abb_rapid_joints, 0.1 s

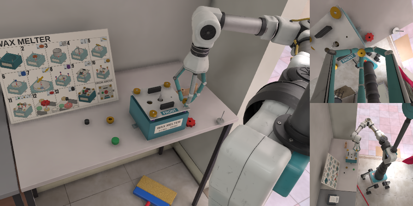R joints 93 81 -88 124 -90 91 36, 368 -313 141, 0 0 -100, -99 -14 0, 22, tips 0 -17 199, 16 9 199, -15 9 199. Torso joints 318. Base. Camera 0 390 753, 45 -63 -64, -74 -66 13
MoveAbsJ [92.7,81.0,-87.7,124.5,-89.6,91.1,35.5], vmax, fine, tool0;
g_MoveTo 22.5;
Set_thumb [0.0,-17.2,198.6];
Set_index [15.7,9.3,199.2];
Set_middle [-15.1,8.9,199.4];
Set_torso [318.3];
Set_base [0.0,0.0,0.0];

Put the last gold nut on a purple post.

MoveAbsJ [91.9,81.0,-88.1,124.6,-90.3,90.2,35.6], vmax, fine, tool0;
g_MoveTo 8.0;
Set_thumb [0.0,-8.0,196.0];
Set_index [1.6,0.2,194.1];
Set_middle [0.6,0.6,193.6];
Set_base [-0.1,0.1,0.0];
